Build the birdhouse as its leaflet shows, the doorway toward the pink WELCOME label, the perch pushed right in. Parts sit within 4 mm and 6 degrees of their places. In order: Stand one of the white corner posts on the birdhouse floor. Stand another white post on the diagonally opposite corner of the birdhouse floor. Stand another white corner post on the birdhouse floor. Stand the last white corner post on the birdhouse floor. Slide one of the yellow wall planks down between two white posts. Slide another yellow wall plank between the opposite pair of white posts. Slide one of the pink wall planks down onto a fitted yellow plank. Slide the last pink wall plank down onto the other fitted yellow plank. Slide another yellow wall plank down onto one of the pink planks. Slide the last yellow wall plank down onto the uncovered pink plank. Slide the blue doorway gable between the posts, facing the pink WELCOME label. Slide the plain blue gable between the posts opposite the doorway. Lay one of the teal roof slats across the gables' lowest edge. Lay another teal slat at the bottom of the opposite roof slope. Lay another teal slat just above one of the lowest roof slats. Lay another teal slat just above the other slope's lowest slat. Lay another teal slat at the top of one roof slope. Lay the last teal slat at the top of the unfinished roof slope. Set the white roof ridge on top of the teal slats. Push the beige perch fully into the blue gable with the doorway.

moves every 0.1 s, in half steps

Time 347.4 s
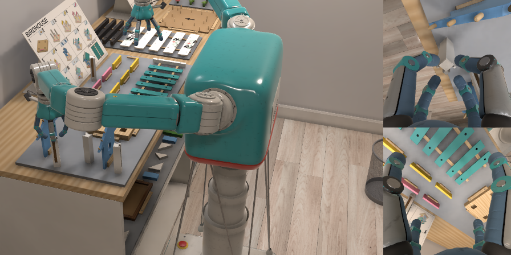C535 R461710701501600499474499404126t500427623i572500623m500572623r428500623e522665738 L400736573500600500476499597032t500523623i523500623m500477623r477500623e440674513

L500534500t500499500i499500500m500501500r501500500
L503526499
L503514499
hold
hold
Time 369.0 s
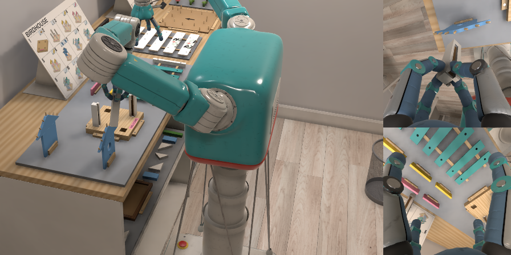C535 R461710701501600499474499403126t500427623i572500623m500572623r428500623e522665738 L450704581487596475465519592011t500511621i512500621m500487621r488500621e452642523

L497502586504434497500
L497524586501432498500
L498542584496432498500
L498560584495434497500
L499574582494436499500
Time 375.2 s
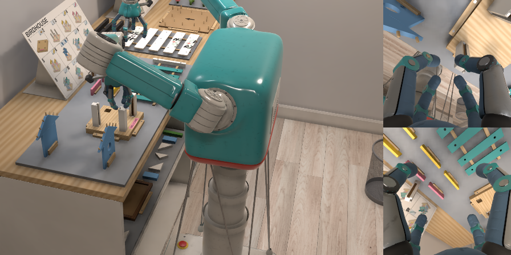C535 R445711705496600498487497401098t500443623i554500623m500554623r446500623e515667735 L447729609507599491412511546032t500523623i522500623m500478623r477500623e445653548

R393528524501472512500t500505500i488500500m500488500r512500500 L482450421507564495500
R393536524501472512500t500506500i489500500m500489500r511500500e433526464 L481456418506566496500
R393544524503474513500t500508500i489500500m500489500r511500500e434526458 L482462417506566496500
R398552524503474513500t500509500i488500500m500488500r512500500 L484466418506566496500
R410558522504478511500t500509500i488500500m500488500r512500500 L482470417506566496500
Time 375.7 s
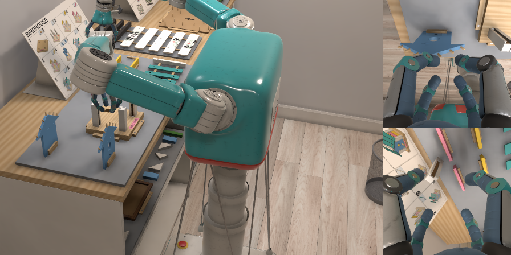C535 R417723712487599496512498401071t500454623i538500623m500538623r462500624e497675724 L442719587505600494455508589032t500523623i522500623m500478623r477500623e446652523

R431560517503482508500t500508500i488500500m500488500r512500500 L481472418505566498500e521502414
R456554511503488508500t500512500i494500500m500494500r506500500 L483474419505568498500
R478544507502494505500t500512500i494500500m500494500r506500500 L483474419504568500500
R492526503t500512500 L484478418504566500500
R498510499t500502499i492500498m500492498r508500498 L482482417504566500500
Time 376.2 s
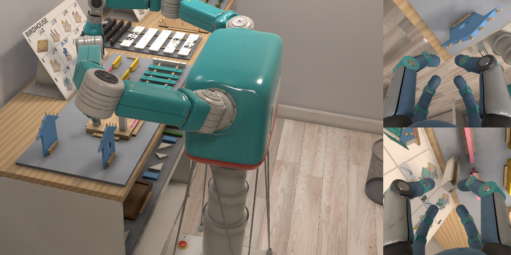C535 R408735714484599496520499402046t500469623i528500624m500528624r472500624e489683718 L437713568503600496508503600032t500523623i522500623m500478623r477500623e453654500

Rt500503500i499500500m500499500r501500500 L482482417504568500500
Rt500503500 L483486419504568500500
L483490419503566499500
Ri501500500m500501500r499500500 L483494419502566501500e546512445
L484500425504562502500e545512451
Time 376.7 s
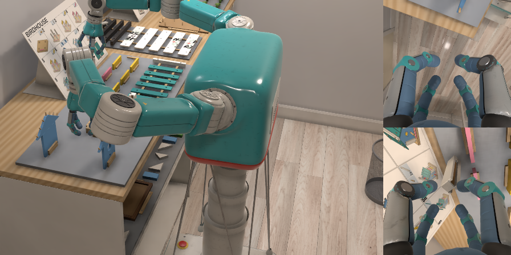C535 R408735714484599496520500402040t500473623i527500623m500527623r473500623e489683718 L431711544500600500568500573032t500523623i522500623m500478623r477500623e464659482

L487510433502556501500e539512459
L489520447502544501500
L494526468502528501500
L498522486500514500500
hold
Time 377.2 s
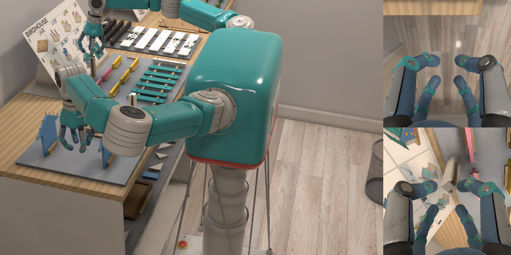C535 R408735714484599496520500402040t500473623i527500623m500527623r473500623e489683718 L429716534500600501586500550032t500523623i522500623m500478623r477500623e471662475

L502500501
hold
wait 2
R502508501t500504500i496500500m500496500r504500500
R503520504t500503499i496500499m500496499r504500499
R503532504t500507498i490500497m500490497r510500497
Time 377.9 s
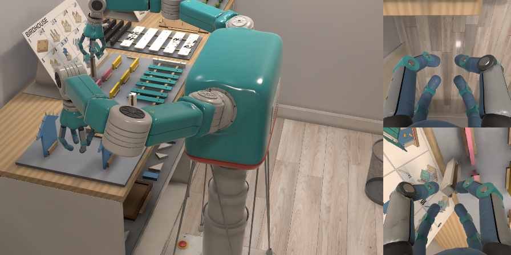C535 R408738714484599496520500402035t500476623i524500623m500524623r476500623e489684718 L429717534500600501586500551032t500523623i522500623m500478623r477500623e471662475

R502538501t500501500i499500500m500498500r502500500
R503534499t500504499i494500498m500494498r506500498
R503526499t500499501i502500501m500502501r498500501
R502514501t500503499i496500499m500496499r504500499
Rt500498501i503500502m500503502r497500502
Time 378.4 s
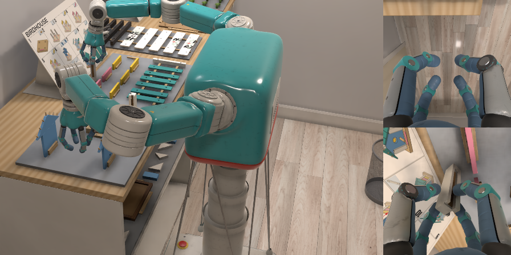C535 R409746715484599496520500402026t500480622i519500622m500519622r481500622e489689718 L429716534500600501586500551032t500523623i522500623m500478623r477500623e471662475

Rt500499500i502500501
Rt500498501
Rt500503500i497500500m500497500r503500500
Rm500495500r505500500
Rt500504500i496500500m500495500r505500500
Rt500504500i496500500m500495500r505500500
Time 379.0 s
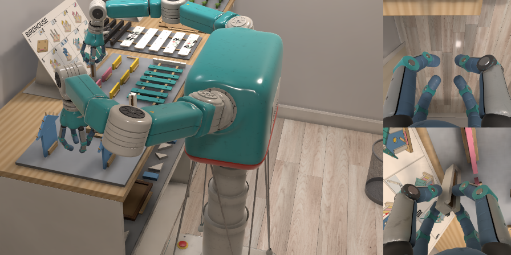C535 R409746715484599496520500402023t500482623i518500623m500518623r482500623e489689718 L429716534500600501586500551032t500523623i522500623m500478623r477500623e471662475

Rt500504501i496500501m500495500r505500500
Rt500504501i498500501m500497500r505500500
Rt500505500i501500500m500500499r501500500
Rt500509495i485500492m500485492r514500492
Rt500518488i472500481m500471481r527500481
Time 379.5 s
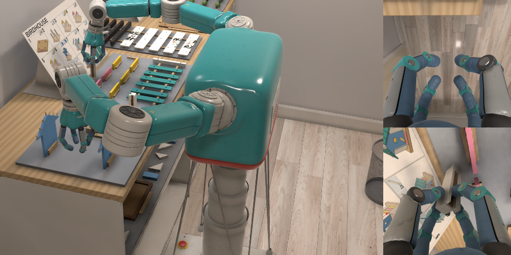C535 R409746715484599496520500402015t500487623i515500623m500515623r487500623e489689718 L429717534500600501586500551032t500523623i522500623m500478623r477500623e471662475

Rt500524482i464500472m500463471r535500471
R501494498t500523483i469500476m500465472r533500473
R501482498t500522484i471500477
R501464498i471500478m500466473
R504444497
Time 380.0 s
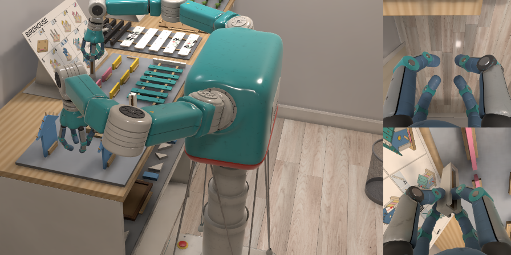C535 R408743715484599496520500402013t500488622i512500621m500514623r488500622e489687718 L429717534500600501586500551032t500523623i522500623m500478623r477500623e471662475

R507434490500502500500e504462502
R516432463500508500500
R526438435500514500500
R535456408501518498500
R540468395501522498500
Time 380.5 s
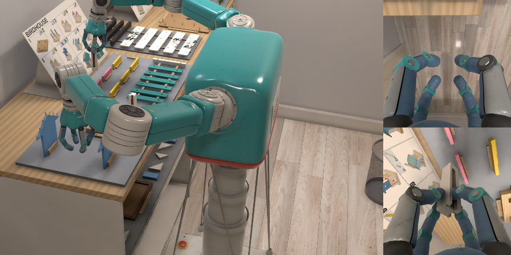C535 R413728702484599498511500401013t500488621i512500621m500513623r488500622e492678720 L429717534500600501586500551032t500523623i522500623m500478623r477500623e471662475

R545482386498522499500e502480496
R545492386498522499500e495482488
R544500388498524499500i471501479m499466472e486488479
R542506387500524500500e480492472
R543516389500524500500e473498464
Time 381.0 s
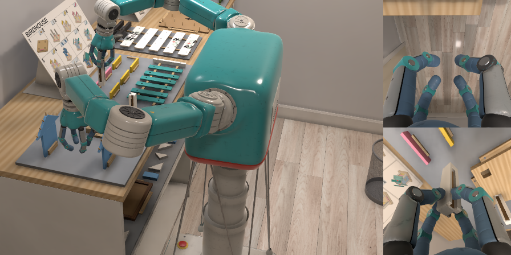C535 R425727669484599502487500401013t500488621i512500621m500513623r488500622e489674716 L429717534500600501586500551032t500523623i522500623m500478623r477500623e471662475

R540522395500522500500e470498458
R535534410498518499500
R527540429498514499500i472501479m499466472r532501474
R517540457500510500500i472501479m499466471r532501474
R510532480i472501479m499466471r533501474
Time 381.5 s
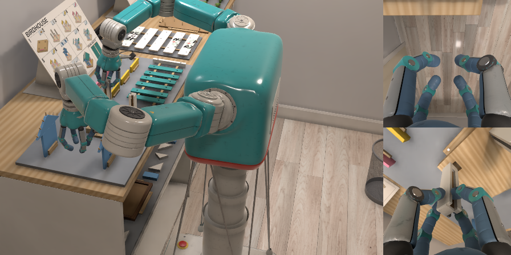C535 R432736650484599505474500403013t500488621i512500621m500513623r488500622e482676706 L429717534500600501586500551032t500523623i522500623m500478623r477500623e471662475

R505518494i472501479m499466471r533501474
Ri472501479m499466471r532501474
Ri472501480m499466471r532501474
Ri472501480m498466471r532501474
R500498500497500501500i472501480m498466471r532501474
R498498499494498499500i472501480m498465471r532501474
R497498501490498497500i472501480m498465471r532501474
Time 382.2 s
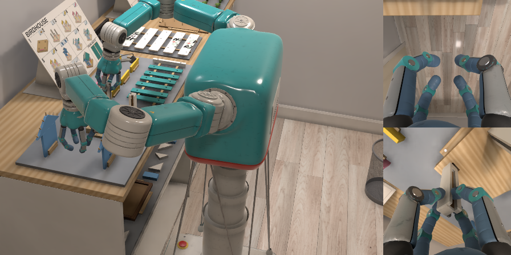C535 R432738650485599502475498403013t500488621i512500621m500513623r488500622e482678706 L429716534500600501586500551032t500523623i522500623m500478623r477500623e471662475

R495496502487498498500i472501480m498465471r532501474
R496496500489496499500i472501480m498465471r532501474
R498498499494498499500i472502480m498465471r532501474
R500498500i472502480m498465470r532501474
Ri472502480m498465470r532501474
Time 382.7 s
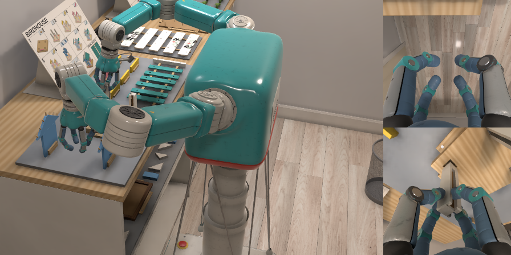C535 R431739650486599495476492403012t500488621i512500621m500513623r488500622e483680708 L429716534500600501586500551032t500523623i522500623m500478623r477500623e471662475

Ri472502480m498465470r532501474
Rt499522485i472502480m498465470r532502474
R504504500500498500500t499522485i472502480m498465470r532502474
R504510500t499522485i472502481m498465470r532502474
R504516500t499522485i472502481m498465470r533502474
R503518499t499522485i472502481m498465470r533502474
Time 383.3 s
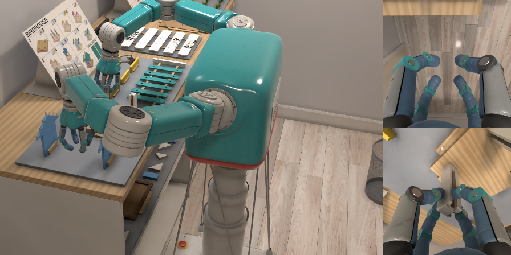C535 R431741650486599495477492403013t500488622i512500622m500513623r488500622e483681709 L429716534500600501586500551032t500523623i522500623m500478623r477500623e471662475

R503520499t499521485i472502480m498465469r533502473
R500520500t499521485i472502480m498465469r532502473
R502512501t499521485i472502480m498465469r533502473
R503502499t499522485i472502480m498465469r533502473
Rt499521485i473502480m498465469r533502473
Rt499521485i473502480m498465469r533502473
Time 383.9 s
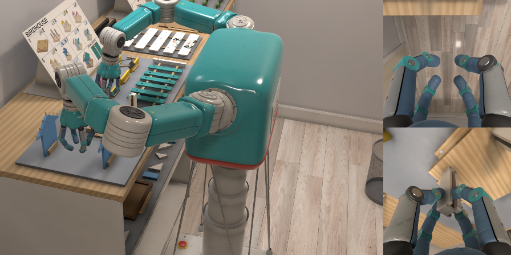C535 R431745650486599495477492403013t500488621i512500622m500513623r488500622e483684709 L429716534500600501586500551032t500523623i522500623m500478623r477500623e471662475

Rt499517490i478502487m498471479r526502482
Rt500506497i492501496m499489494r510501495
Rt500499500i501500500m500501500r499500500
Rt500498500i502500500m500502500r498500500
Rt500497500i503500500m500504500r498500500
Rt500496500i505500501m500504500r497500500
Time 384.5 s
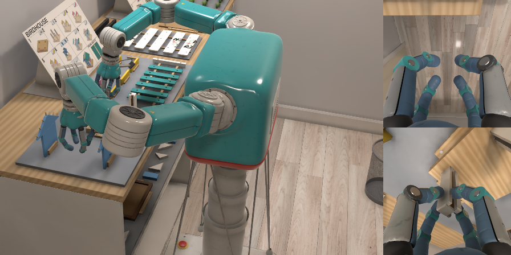C535 R431745650486599495477492403018t500485622i513500621m500516623r485500623e483684709 L429717534500600501586500551032t500523623i522500623m500478623r477500623e471662475

Rt500493501i509500502m500507500r493500500
Rt500495501i511500502m500507500
Ri511500503m500504500
Ri511500503m500501500
Rt500499500i511500503
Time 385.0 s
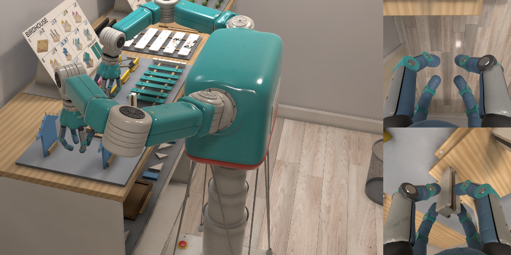C535 R431745650486599495477492403031t500479623i523500623m500523623r478500623e483684709 L429717534500600501586500551032t500523623i522500623m500478623r477500623e471662475

Ri502500500
Ri497500499
hold
hold
R500494500i499500500m500499500
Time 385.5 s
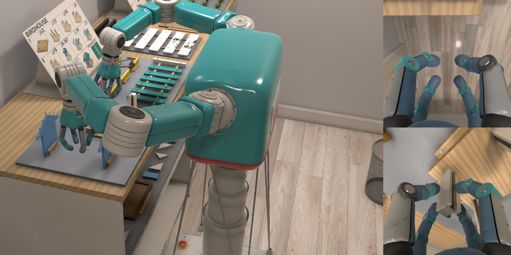C535 R432745650486599495477492403031t500478623i523500623m500522623r478500623e483684709 L429716534500600501586500551032t500523623i522500623m500478623r477500623e471662475

R500480500t500502500i497500499m500496499r503500499
R502466501498502499500t500505498i492500497m500491497r508500497
R503458508496516498500t500501499i497500499m500497499r502500499
R503460520496534498500t500498501i501500501m500503501r498500501
R502472530496550496500e512482515
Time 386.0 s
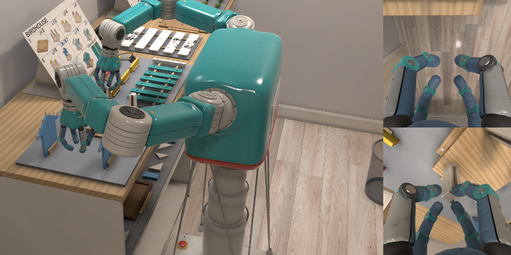C535 R432738652487599495465490407025t500480622i519500622m500518622r482500621e484680710 L429716534500600501586500551032t500523623i522500623m500478623r477500623e471662475

R502484535493562492500e512484515
R502492539493566492500
R502496539495566493500
R503500538495566493500
R502502537495568493500
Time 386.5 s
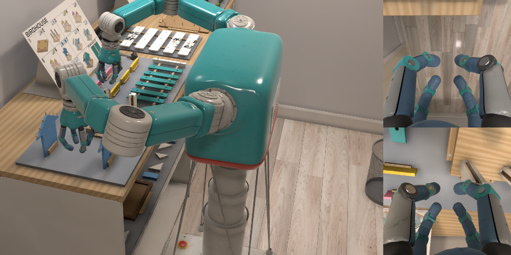C535 R432736662491600496418490443031t500478623i521500623m500522623r479500623e487678715 L429716534500600501586500551032t500523623i522500623m500478623r477500623e471662475

R501504538494568495500
R503504538496566496500
R503506538496566494500
R503508538496568494500e510498512
R502510539496568494500e512496513
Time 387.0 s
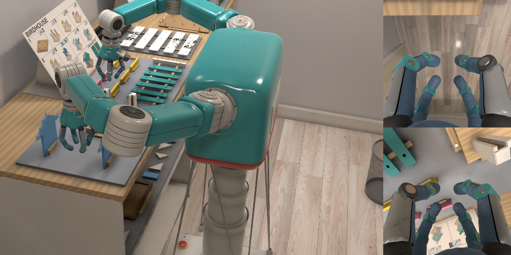C535 R432738672495600497400495502031t500478623i521500623m500522623r479500623e491679719 L429716534500600501586500551032t500523623i522500623m500478623r477500623e471662475

R502510539498566495500
R502514537498566495500
R502514537498568495500
R503520538500568496500
R502524535500566496500
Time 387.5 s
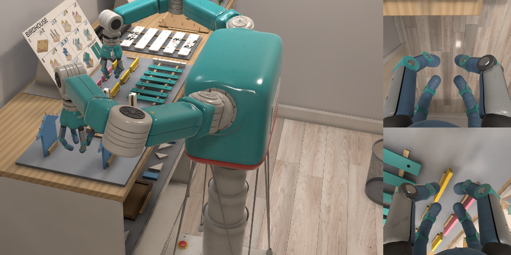C535 R433742681498600498417499555031t500478623i521500623m500522623r479500623e493680722 L429716534500600501586500551032t500523623i522500623m500478623r477500623e471663475

R502530532500558496500
R502536528502550496500
R502536519501534498500e503512504
R502532510500518500500
R503518504500508500500
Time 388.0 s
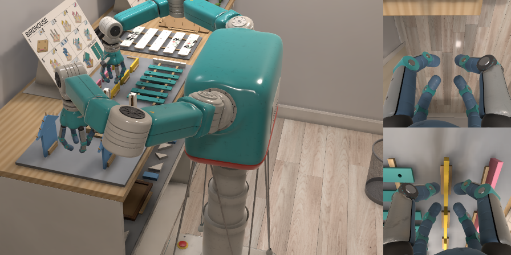C535 R433753689501600499449501586031t500478623i521500623m500522623r479500623e494684723 L429716534500600501586500551032t500523623i522500623m500478623r477500623e471662475

R502506501
hold
hold
R504512497500498500500t500501500m500499500
R505528498502498501500t500504498i495500498m500494498r505500498
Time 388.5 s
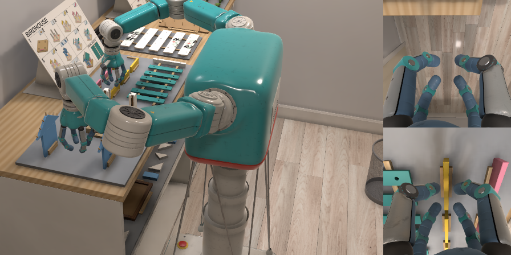C535 R433756689501600500450501587030t500478623i521500623m500521623r479500623e494685723 L429716534500600501586500551032t500523623i522500623m500478623r477500623e471662475

R505538498t500502500i498500500m500498500r501500500
R503536499t500504498i495500498m500495498r505500498
R502520501t500507497i490500496m500490496r509500496
Rt500501500i499500500m500498500r501500500
Rt500502500i496500499m500496499r503500499
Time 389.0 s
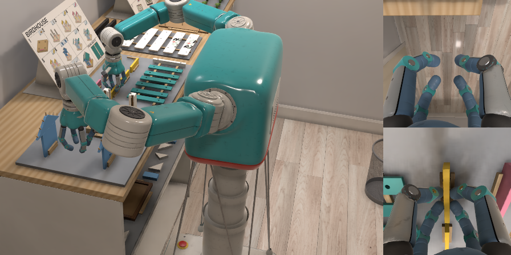C535 R434762689501600500450500587017t500484621i514500621m500514621r485500621e494689723 L429716534500600501586500551032t500523623i522500623m500478623r477500623e471662475

Rt500496502i507500503m500507503r494500503
Rt500501501i501500502m500500502r499500502
R501498498t500502501i499500502m500499502r500500502
Rr503500501
Rt500504500i495500500m500495500r504500500
